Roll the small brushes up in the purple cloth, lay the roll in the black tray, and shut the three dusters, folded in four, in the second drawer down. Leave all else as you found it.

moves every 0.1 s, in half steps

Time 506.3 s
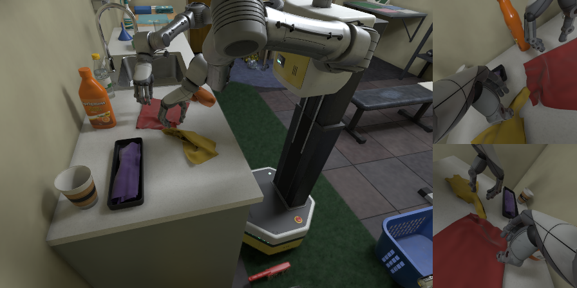C542 R426625463500600498491498400034t515526634i525576635m506576635r488576631e475564561 L458627426498600499594502534036t514476634i524423635m507423635r488423631e509528366

R490490531500500500500e506484513 L480490498502534502500e517486475
R492492531 L480490498502534502500e515494476
R492492531 L480490498502532502500e515492474
R492492531500500500500 L480490498502532500500
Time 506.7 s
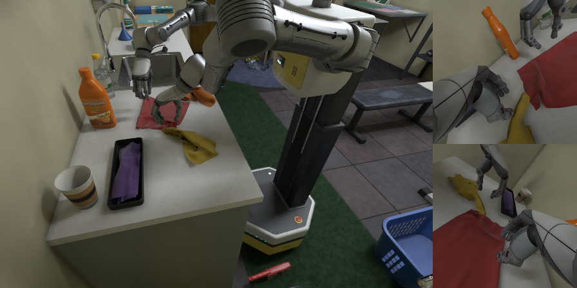C542 R424623470500600497491497400034t515526634i525576635m506576635r488576631e477561564 L453624426497600500599503511036t514476634i524423635m507423635r488423631e512526361

R492494533 L478490500502534500500
R492494533498500500500 L478490500502534502500
R492492531 L480490498502532502500
R492492531 L480492498502532502500
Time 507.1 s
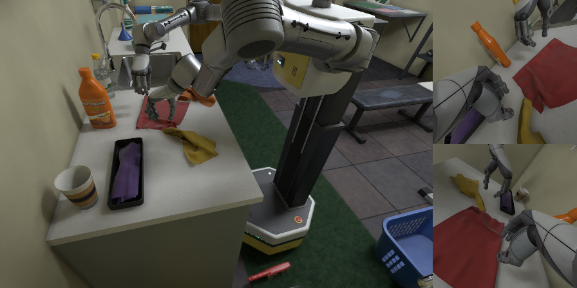C542 R421621477500600496491496400034t515526634i525576635m506576635r488576631e479560568 L448622426497600501599503486036t514476634i524423635m507423635r488423631e514525358

R492494531 L480490498502532502500
R492494531 L480490498502534502500
R490492533500500502500 L480490500502534502500
R492492533 L478490500502532500500
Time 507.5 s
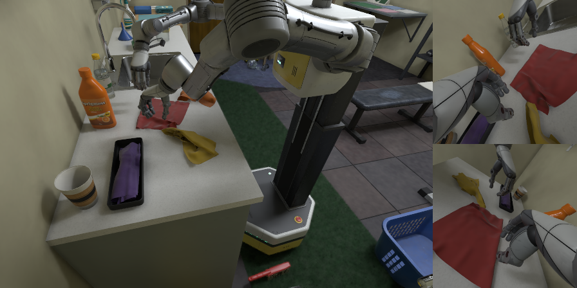C542 R419619484499600496491496400034t515526634i525576635m506576635r488576631e481560571 L443620426496600502593505463036t514476634i524423635m507423635r488423631e516524356

R492492531498500500500 L478490500500532500500
R492492529 L480490500500532502500
R493494525 L486494499502526502500
R497496518 L490494498502518500500
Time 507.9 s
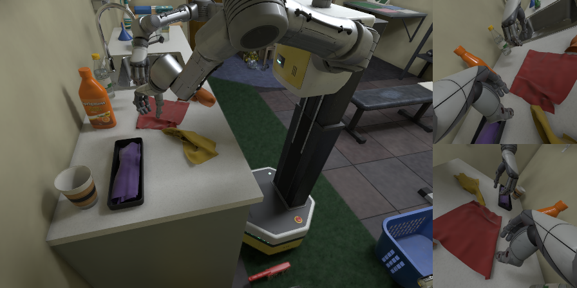C542 R417618490499600495491495401034t515526634i525576635m506576635r488576631e483559574 L439618426496600503583505444036t514476634i524423635m507423635r488423631e515521359

R501498506 L496498497500510500500
hold
R502500498
hold
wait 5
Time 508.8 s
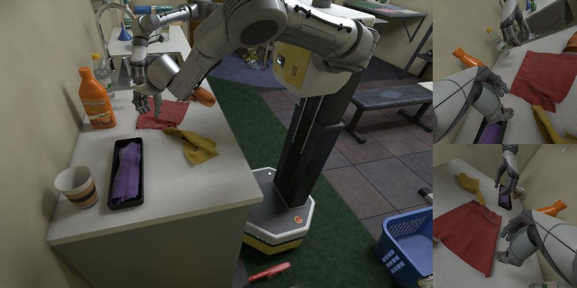C542 R417618490500600495491495401034t515526634i525576635m506576635r488576631e483559574 L438618426496600503581505442036t514476634i524423635m507423635r488423631e515520360

R502500498500506500500t500503500i500498500m500497500r500497500 L507502507500498500500t501496500i501502500m500504500r500503500
R502502500500514500500i500499500m501500500 L511502516500496500500i501504500r500504500
R501502504500522500500t501509499i500497500m500498500r500498500e506486509 L515502527500494500500m500504500r500503500
R501504506500530500500t500501500i500499500m500498500 L518502534500492500500t500495499i499502500m500501500e490498518
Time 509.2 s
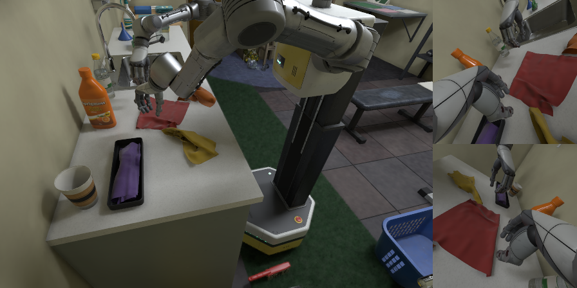C542 R416618491500600495482495402029t515530634i525574635m507575635r488573631e484558576 L440618430496600503583505444029t515472634i525427635m507427635r488427631e514521361

R500504508500532500500t500503499i500499500m500499500 L521504539500490500500t500499500m500501500e487500524
R501506506502532500500t499497500i500499500m500499500 L521504539500490500500
R499504506502532500500 L519504538500490500500
R501504504500532500500 L519504538500492500500t500501500i501500500
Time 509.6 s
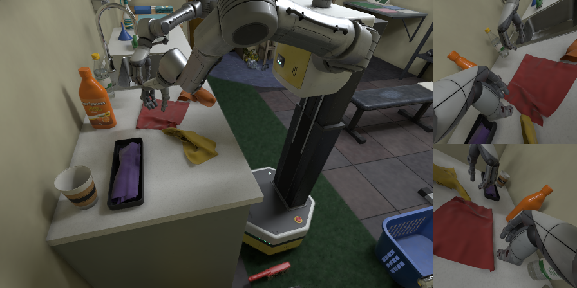C542 R416619492499600496460496409027t515530634i525573635m506573635r488573631e486555579 L443618438496600502587504450027t515471634i524427635m507428635r488427631e512521364

R501504506500534500500 L519502538500492500500
R501504506500534502500 L521504539500492498500
R501506506500532500500 L521502539500490500500
R499504504500532500500 L519502538500490500500
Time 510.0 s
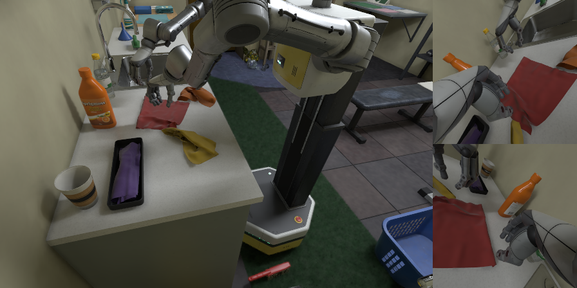C542 R415620494498600496439496421027t515529634i525573635m506573635r488573631e488556581 L447619446497600502590504456028t515471634i525427635m507428635r488427631e509522369

R499504504500532500500 L519504538500492500500
R499504506502532500500 L519504538500492500500e487494536
R499504506502532500500 L521504539500492500500
R501504506500532500500 L519502538500490500500
